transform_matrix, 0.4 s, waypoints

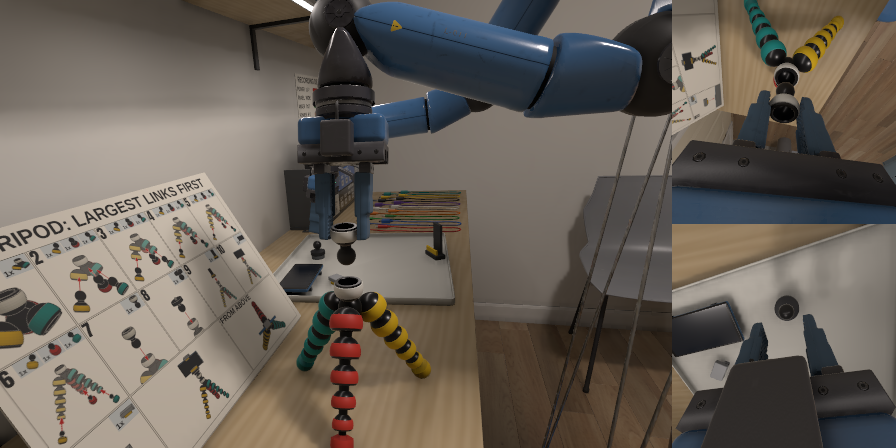R 600 -362 909, 19 -4 -98, -34 -94 -3, 42. L 566 145 1039, 8 21 -98, -96 26 -2, 31. Base. Camera 589 592 1167, -3 -96 -26, -100 5 -8
right matrix: 0.919 -0.344 0.193 0.600 -0.342 -0.939 -0.044 -0.362 0.196 -0.026 -0.980 0.909; gripper: 0.042
left matrix: -0.254 -0.964 0.078 0.566 -0.942 0.264 0.207 0.145 -0.220 -0.020 -0.975 1.039; gripper: 0.031
base: 0.000 0.000 0.000

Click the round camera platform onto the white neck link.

right matrix: 0.920 -0.338 0.200 0.603 -0.330 -0.941 -0.072 -0.364 0.213 0.000 -0.977 0.903
left matrix: -0.248 -0.967 0.064 0.566 -0.937 0.256 0.238 0.147 -0.247 -0.001 -0.969 1.033; gripper: 0.000
